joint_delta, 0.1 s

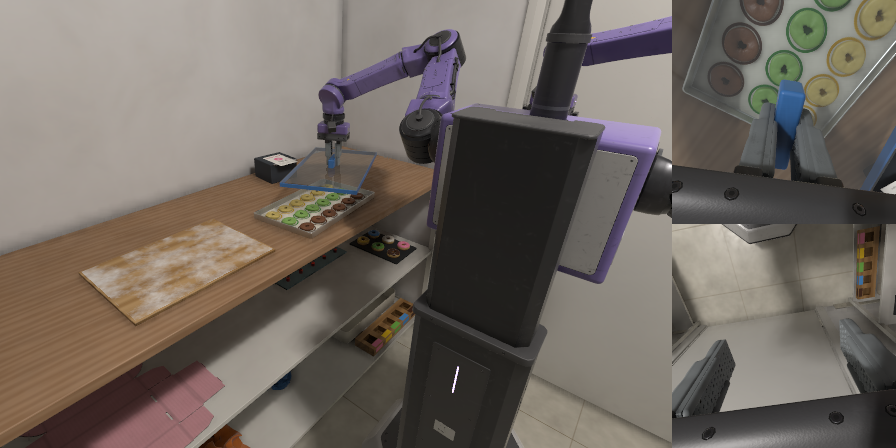R joints 144 8 69 100 116 90 -132, 355 56 267, 0 0 -100, 0 100 0, 94. L joints 126 10 -81 111 82 -77 -66, 207 624 130, 1 0 -100, -42 91 0, 18. Torso joints 690. Base. Camera -746 -149 534, 69 55 -46, 63 -78 2

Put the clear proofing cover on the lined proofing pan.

R500501500501500500500500 L522534456565493533249494 B500500500
